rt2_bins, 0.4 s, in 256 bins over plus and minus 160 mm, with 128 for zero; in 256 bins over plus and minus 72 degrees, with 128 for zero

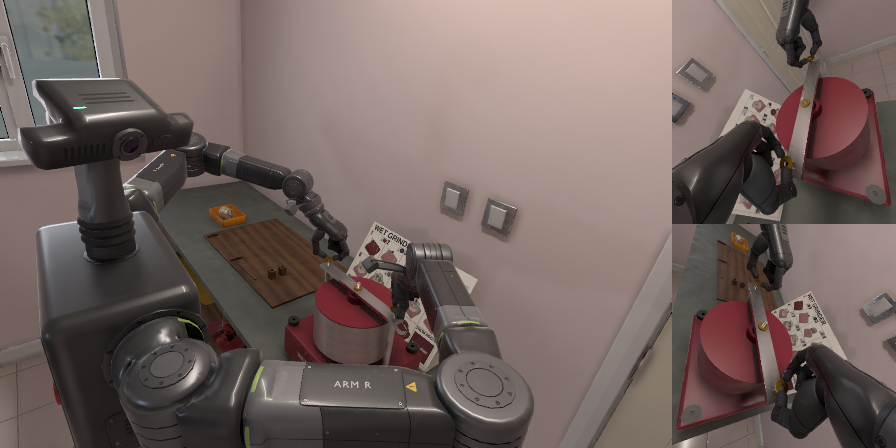R 505 -108 283, 0 -1 -100, 61 80 0, 7, tips 18 31 106, 18 62 108, 7 45 65, -10 42 58, -22 41 52. L 500 148 284, 0 0 -100, -64 77 0, 7, tips 18 -31 107, 18 -62 108, 6 -45 65, -10 -41 58, -22 -41 52. Base. Camera -46 -549 812, 56 71 -43, 80 -59 8

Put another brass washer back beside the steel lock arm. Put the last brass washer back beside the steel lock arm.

0 127 128 127 128 128 128 246 128 128 128 128 128 128 128 128 128 128 128 128 128 128 128 127 128 127 128 128 128 255 128 128 128 128 128 128 128 128 128 128 128 128 128 128 128 128 128 128
